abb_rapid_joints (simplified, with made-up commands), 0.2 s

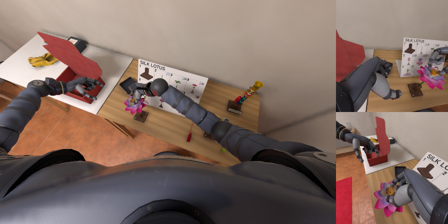R joints 28 2 -55 90 29 -58 43, 440 185 229, -28 48 -83, 90 44 -5, 14, tips 15 26 125, 15 67 125, 6 43 72, -10 40 65, -21 39 58. L joints 11 59 -19 73 120 -58 -27, 487 382 236, -15 -69 -71, -98 22 0, 46, tips 15 -5 124, 15 -88 125, 6 -44 74, -10 -40 66, -21 -39 59. Torso joints 917. Base. Head 0 66. Camera 110 0 805, 41 0 -91, 0 -100 0
T_ROB_R: MoveAbsJ [27.6,1.6,-54.6,89.8,29.5,-58.3,42.7], v10, fine, tool0;
T_ROB_R: g_MoveTo 14.3;
T_ROB_R: Set_thumb [15.4,25.7,124.7];
T_ROB_R: Set_index [15.1,66.8,125.3];
T_ROB_R: Set_middle [6.3,43.3,72.5];
T_ROB_R: Set_ring [-9.8,40.4,64.5];
T_ROB_R: Set_little [-21.0,39.4,57.9];
T_ROB_L: MoveAbsJ [10.6,58.9,-19.1,73.1,120.1,-58.0,-26.9], v10, fine, tool0;
T_ROB_L: g_MoveTo 46.2;
T_ROB_L: Set_thumb [14.6,-4.9,124.3];
T_ROB_L: Set_index [15.0,-88.4,125.5];
T_ROB_L: Set_middle [6.3,-43.7,74.0];
T_ROB_L: Set_ring [-9.7,-40.1,66.1];
T_ROB_L: Set_little [-21.0,-39.4,59.3];
Set_torso [917.3];
Set_base [0.0,0.0,0.0];
Set_head [0.1,65.9];

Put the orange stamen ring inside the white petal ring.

T_ROB_R: g_MoveTo 17.2;
T_ROB_R: Set_thumb [15.3,24.4,124.6];
T_ROB_R: Set_index [14.9,68.5,125.3];
T_ROB_R: Set_middle [6.3,43.3,73.5];
T_ROB_R: Set_ring [-9.9,40.5,65.2];
T_ROB_R: Set_little [-21.5,39.4,58.6];
T_ROB_L: g_MoveTo 46.0;
T_ROB_L: Set_thumb [14.5,-5.0,124.3];
T_ROB_L: Set_index [15.0,-88.6,125.5];
T_ROB_L: Set_middle [6.3,-43.8,74.1];
T_ROB_L: Set_little [-20.7,-39.5,59.5];
Set_head [0.2,65.9];
